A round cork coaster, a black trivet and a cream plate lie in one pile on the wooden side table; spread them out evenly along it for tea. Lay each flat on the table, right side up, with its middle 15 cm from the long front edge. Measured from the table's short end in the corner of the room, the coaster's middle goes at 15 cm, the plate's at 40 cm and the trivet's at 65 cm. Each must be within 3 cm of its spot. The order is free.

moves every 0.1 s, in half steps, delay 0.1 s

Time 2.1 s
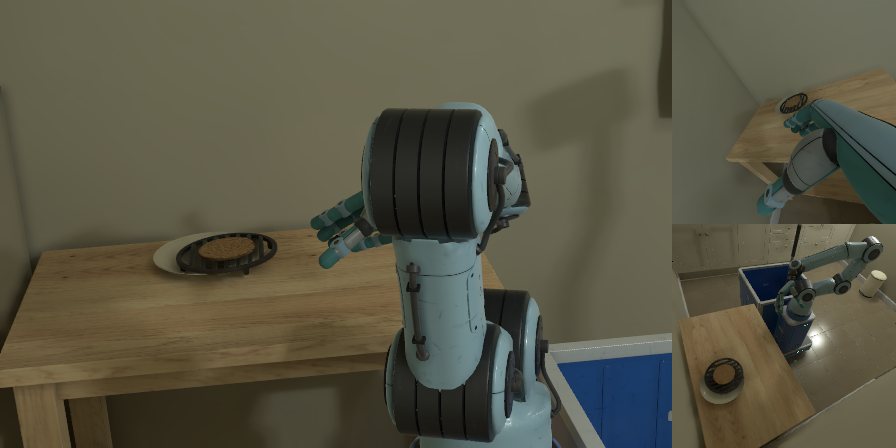C521 R490639604413549493494504600114t518487647i525624648m505625649r485625645l467623622e517576480

hold
Rm500498500
Ri497500500m500477498r500488501l500497501
Ri495500500m500448482r500451492l502474508
Ri494500499m502435454r502430465l507437495
Rm503453449r503439437l509428462
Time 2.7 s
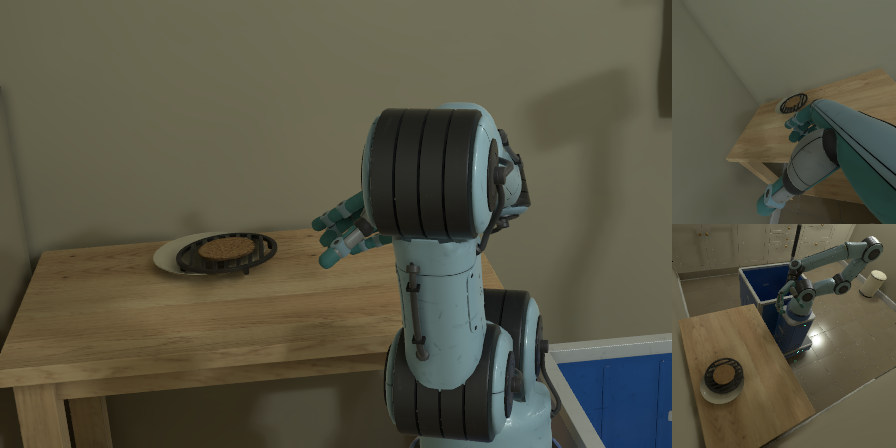C521 R490639604413549493494504600099t518487647i521623648m504586640r485592643l468607628e517576480

Rm502479463r503471444l505454445
Rl502486455
Rm500498492l500500480
Ri499501500m500500494r500500497l501500494
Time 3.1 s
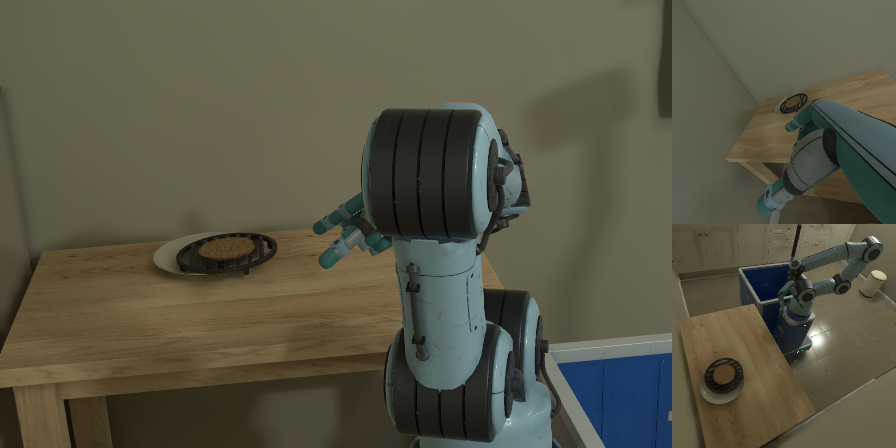C521 R490639604413549493494504600080t518487647i519619649m507552594r488547580l474546575e517576479

R494502517506494494500t500503501i499498500l501500497
R482504542514484489500t500507501i499494500
R467508576526474481500t500510501i500491500
R456512601536464474500t500511500i500490499
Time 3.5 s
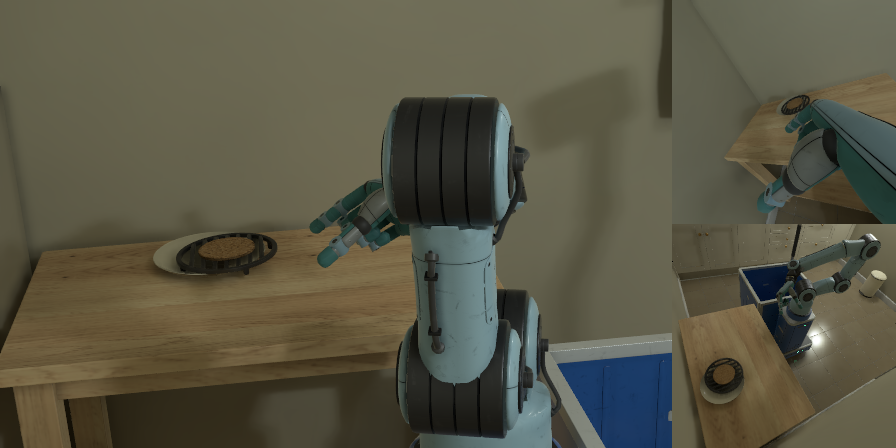C521 R488640607415552491489500599073t518492648i518614650m507552588r488547578l475546571e521574482

R445516619542458468500t500511500i500492500
R441518626545456466500t500509500i500497500
R438520629546454467500t500504500i500498500
R438520629547454466500t500502500i500497500
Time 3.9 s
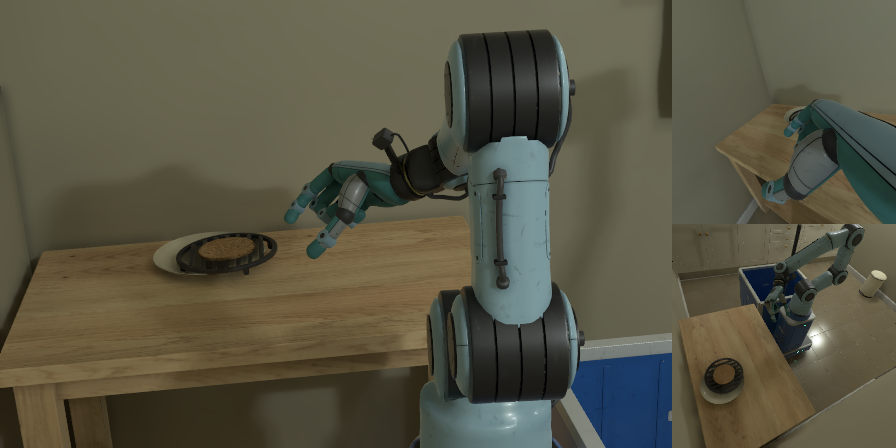C521 R481643626429569485464483592056t518505648i518606649m507552588r488547578l475546571e537565506

R438520629547454466500t500510500i501487500m500500497r500501498l500501498
R438520629549454467500t500501500i500498500m501500500r500501500l500501500
R438520626547454468500i500503500m500500501r500500501
R438520626547454468500t500496500l500500501
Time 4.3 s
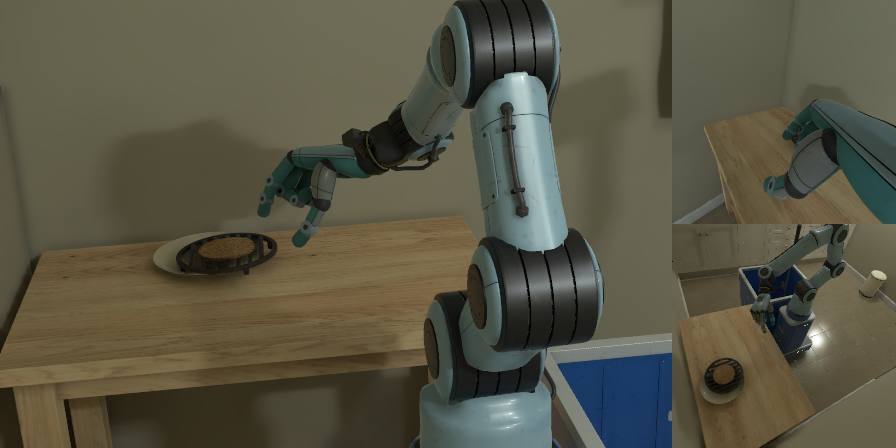C521 R472646646448584488437471572048t518510648i518599649m508552587r488548577l474547570e539562534

R440520625547454466500
R440520625547454466500
R440520625547454466500
R440522625549452467500
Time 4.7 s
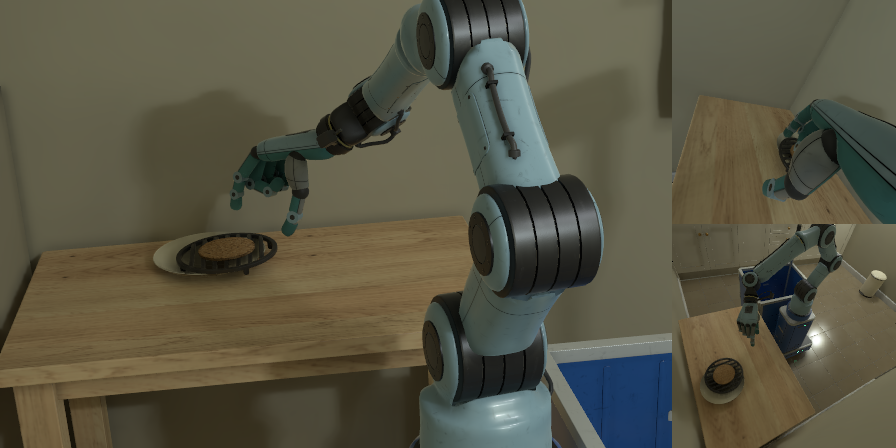C521 R463650667467594499416471545053t518507648i518604649m507552589r488548579l474547571e535562558

R440522625549452467500
R440524625549452467500
R441524623547454466500
R442528622547454466500
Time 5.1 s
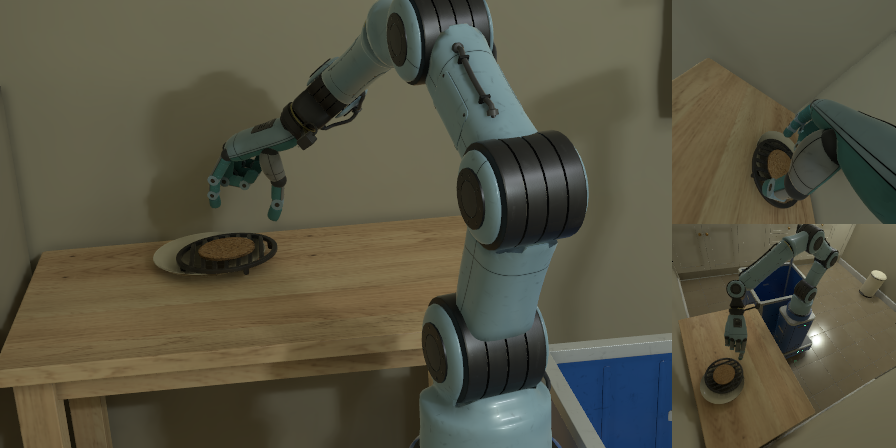C521 R454654687483597517403481513053t518507648i518604649m507552589r488548579l474547571e528566579

R448534611544456468500
R454544597542458471500
R463554580532468478500
R470564567
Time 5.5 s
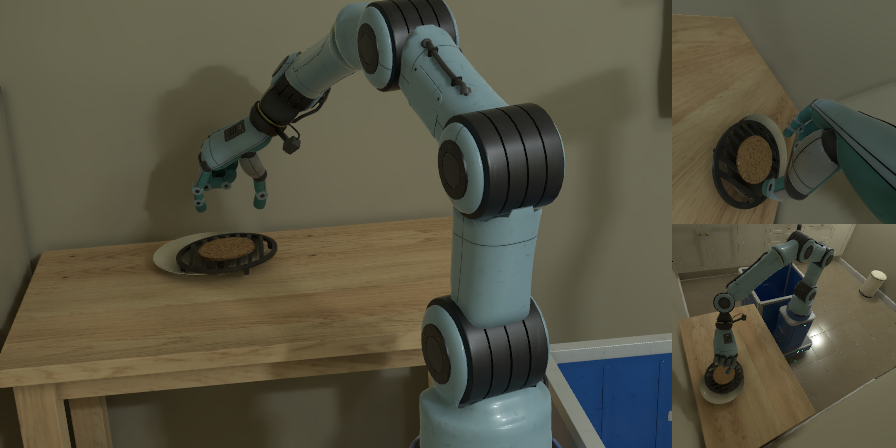C521 R446659706493593537401498486053t518507648i518604649m507552589r488548579l474547571e519571595

R479568553
R484568538504498499500
R490554524
R496534513
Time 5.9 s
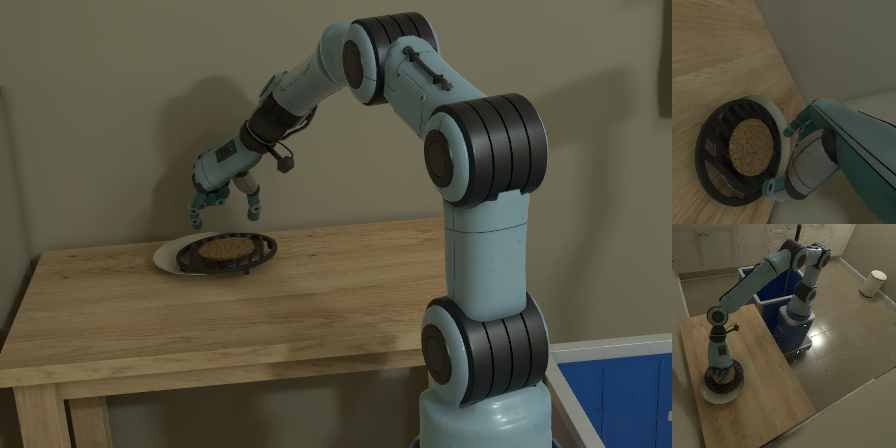C521 R442670714495591542402503481053t518507648i518604649m507552589r488548579l474547571e514578605

hold
hold
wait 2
R497502500
R496506501
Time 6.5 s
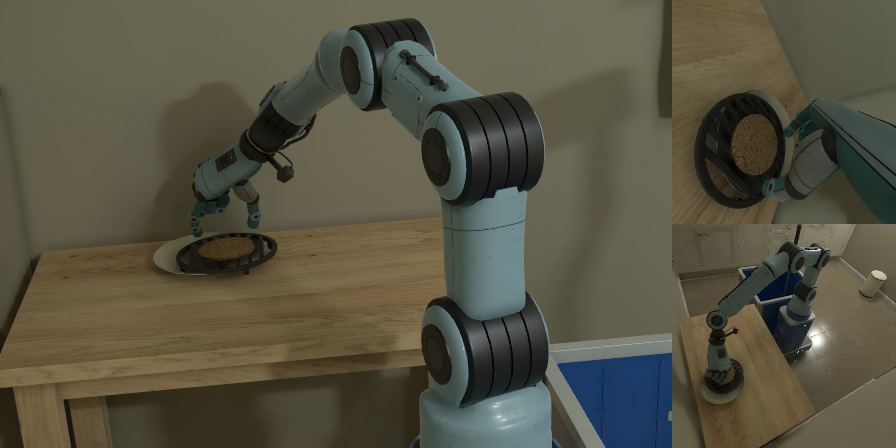C521 R442673716495590542402503481053t518507648i518604649m507552589r488548579l474547571e513580607

R494510503
R494512503
R494514503
R496514501
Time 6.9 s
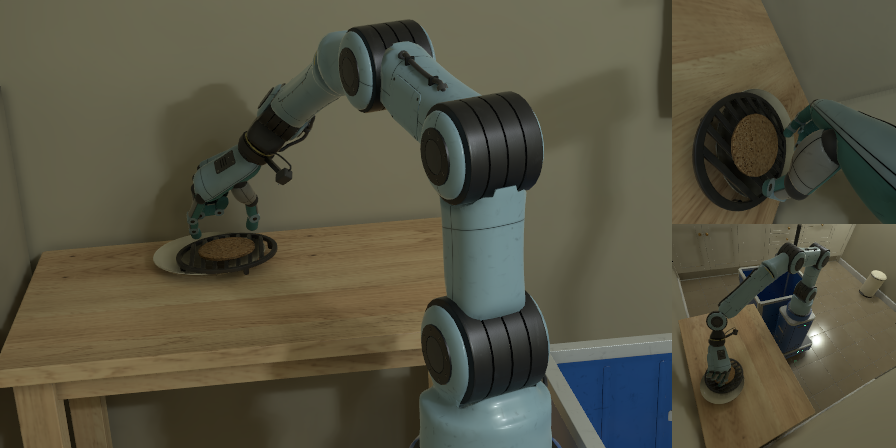C521 R441674716495590542402503481053t518507648i518604649m507552589r488548579l474547571e513581608

R497516500
R500516500
R500516500
R501516499
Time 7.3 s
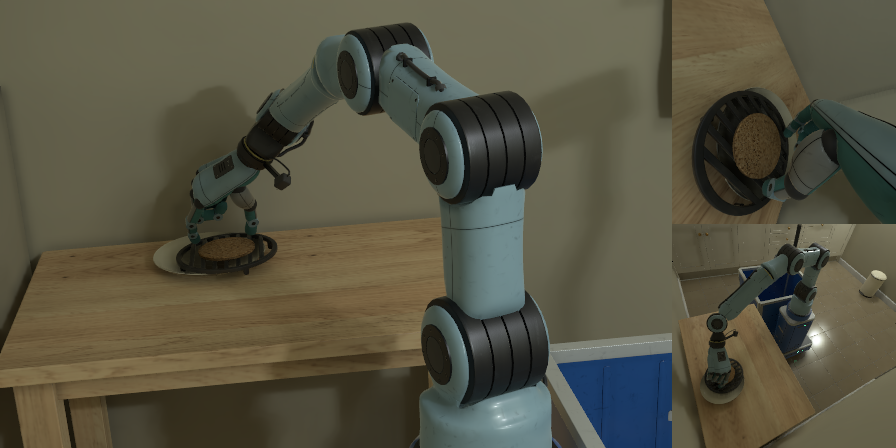C521 R441677716495590542402503481053t518507648i518604649m507552589r488548579l474547571e512582609

R501516499
R501514499
R500500500
hold
